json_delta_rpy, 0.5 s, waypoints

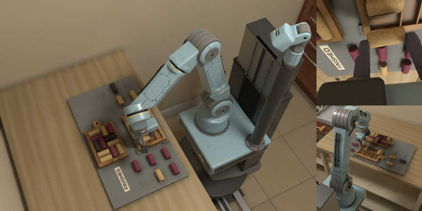R 449 51 83, 0 0 -100, -100 -5 0, 47. Camera 703 745 1408, -25 -50 -83, -90 43 0

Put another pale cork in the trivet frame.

{"arm": {"position": {"x": -1.8, "y": -5.3, "z": -13.0}, "rotation": {"roll": -0.3, "pitch": 0.2, "yaw": -3.2}, "grip": 0.52}}
